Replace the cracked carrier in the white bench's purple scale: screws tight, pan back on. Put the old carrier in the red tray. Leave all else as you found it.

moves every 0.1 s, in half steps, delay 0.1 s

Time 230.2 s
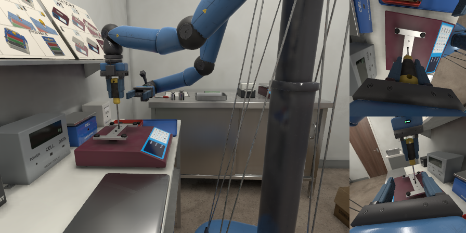C515 R455540489475505403403499525070e535507510 L442536460499600500599501489032e513482423

L500514498500506498500
L500514500500530500500
L500514500500554500500
L500514500500564500500
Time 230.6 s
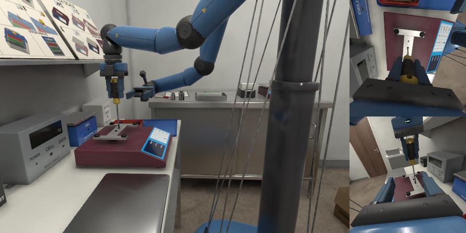C515 R455540489475506403403499525070e535507510 L442536460500600500598500479032e513481424

L500514498500566500500
L500514498500566500500
L500514498500566500500
L500514500500566500500
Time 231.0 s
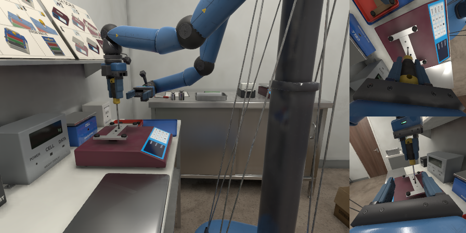C515 R455540489475506403403499525070e535507510 L442536460500600500577500437032e513481424

L500514500500566500500
L500514500500566500500
L500514500500566500500
L500514500500568500500
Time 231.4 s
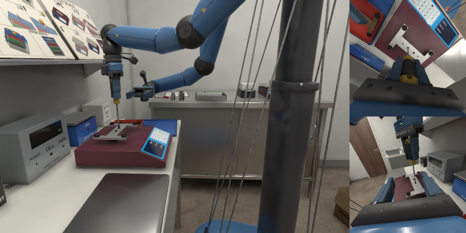C515 R455540489475506403403499525070e535507510 L442536460500600500539500408032e513481424

L500514500500566500500
L500514500500550500500
L502514498500534500500
L502514498500528500500
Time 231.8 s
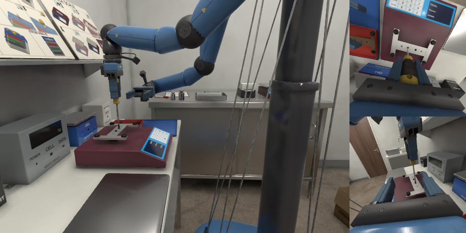C515 R455540489475505403403499525070e535507510 L442536460500600500497500400032e513481424

L502514500500526500500
L500514500500526500500
L500514500500526500500
L500514500500526500500
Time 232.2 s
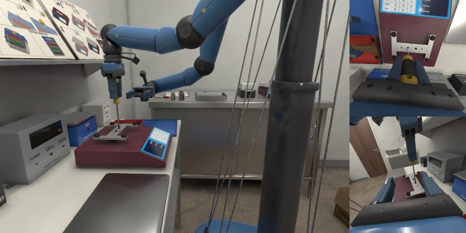C515 R455540489475506403403499525070e535507510 L442536460500600500481500402032e513481424

L502514500500526500500
L502514498500528500500
L502514498500528500500
L500514500500526500500
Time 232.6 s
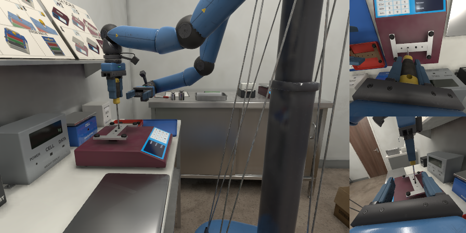C515 R455540489475505403403499525070e535507510 L442536460500600501463500407032e513481424

L500514500498526500500
L500514500498528500500
L502514498500528500500
L502514498500528500500
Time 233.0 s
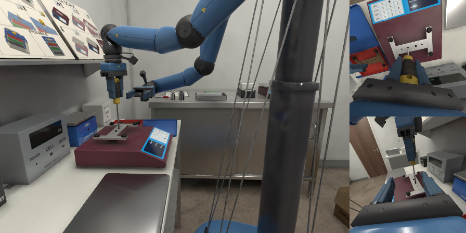C515 R455540489475505403403499525070e535507510 L442536460500600500449500414032e513481424

L500514498500528500500
L500514498500528500500
L502514500500530500500
L502514500498546500500
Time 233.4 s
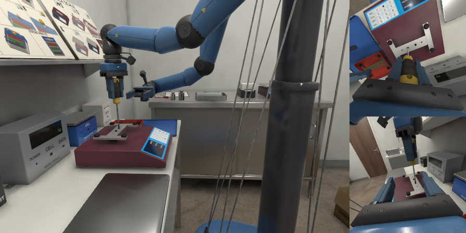C515 R455540489475506403403499525070e535507510 L442536460500600501435501424032e513481424

L502514500498564500500
L502514498500570500500
L498500500500486500500
hold
